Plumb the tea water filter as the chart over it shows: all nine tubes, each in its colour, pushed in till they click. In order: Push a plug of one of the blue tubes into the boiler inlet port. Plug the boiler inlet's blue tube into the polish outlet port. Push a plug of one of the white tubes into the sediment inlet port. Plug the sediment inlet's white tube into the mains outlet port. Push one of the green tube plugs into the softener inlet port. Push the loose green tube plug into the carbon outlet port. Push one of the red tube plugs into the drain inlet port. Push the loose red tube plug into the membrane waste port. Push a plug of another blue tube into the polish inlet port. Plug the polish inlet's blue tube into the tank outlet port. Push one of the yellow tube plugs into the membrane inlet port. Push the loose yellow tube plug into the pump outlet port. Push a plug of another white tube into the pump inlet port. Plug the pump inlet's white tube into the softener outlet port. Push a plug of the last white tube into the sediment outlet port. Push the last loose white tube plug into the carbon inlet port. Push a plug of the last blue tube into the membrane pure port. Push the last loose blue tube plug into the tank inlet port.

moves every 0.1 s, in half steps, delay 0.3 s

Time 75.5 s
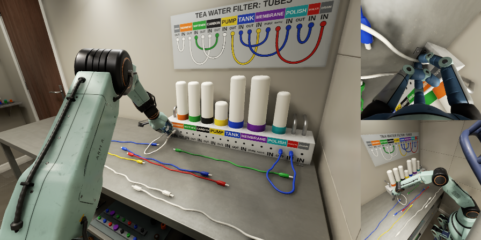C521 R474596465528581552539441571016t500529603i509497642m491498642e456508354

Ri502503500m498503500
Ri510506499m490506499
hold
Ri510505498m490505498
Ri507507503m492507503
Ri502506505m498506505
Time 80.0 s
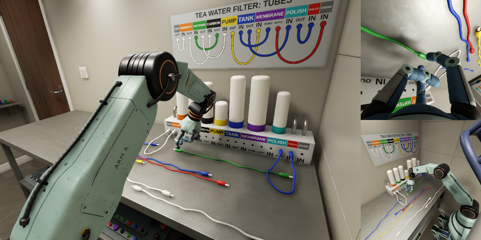C521 R494599429461591512413459527032t500529603i519511647m482511646e482511349

hold
R500504500
Ri500499501m500499501
Rm499499501
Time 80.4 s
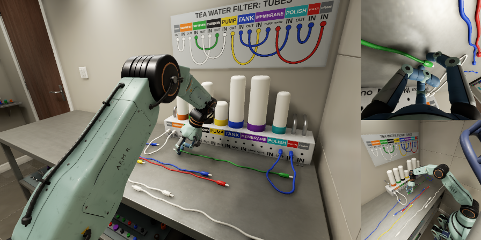C521 R495605428461591513413459529032t500529603i518511646m482511646e483512350

Ri499498501
Ri499497500m499498501
Ri500497500m498498501
Ri500497499
R501502502
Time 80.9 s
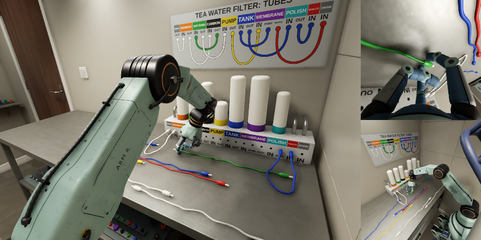C521 R495604428461591513413459529031t500529603i518511647m482511647e483512350

R501498502
Ri501502500m499500499
R500498500i500502500m500501498
Rm501501499
hold
